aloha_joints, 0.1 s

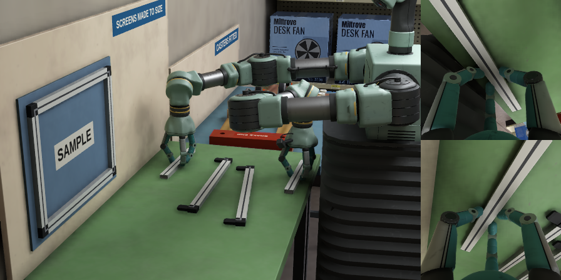R joints 86 6 -92 44 -124 102 15, 648 -75 864, 1 0 -100, -99 15 -1, 25, tips 0 -24 147, 14 12 144, -15 12 144. L joints 85 6 -97 130 -133 106 82, 277 -22 864, 0 0 -100, 99 -15 0, 28, tips 0 25 146, 17 -12 144, -17 -12 145. Torso joints 332. Base. Camera 241 1811 1581, 15 -93 -32, -99 -16 0
[1.477, 0.102, -1.695, 2.266, -2.325, 1.857, 1.434, 0.19, 0.000, 0.025, 0.146, 0.017, -0.012, 0.144, -0.017, -0.012, 0.145, 1.493, 0.101, -1.600, 0.771, -2.163, 1.784, 0.268, 0.18, 0.000, -0.024, 0.147, 0.014, 0.012, 0.144, -0.015, 0.012, 0.144, 0.332, 0.000, 0.000, 0.000]

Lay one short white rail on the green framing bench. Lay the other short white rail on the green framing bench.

[1.475, 0.102, -1.697, 2.261, -2.325, 1.854, 1.430, 0.19, 0.000, 0.026, 0.146, 0.018, -0.012, 0.144, -0.018, -0.012, 0.145, 1.486, 0.095, -1.601, 0.753, -2.158, 1.784, 0.255, 0.18, 0.000, -0.025, 0.147, 0.015, 0.012, 0.144, -0.016, 0.012, 0.144, 0.332, 0.000, 0.000, 0.000]
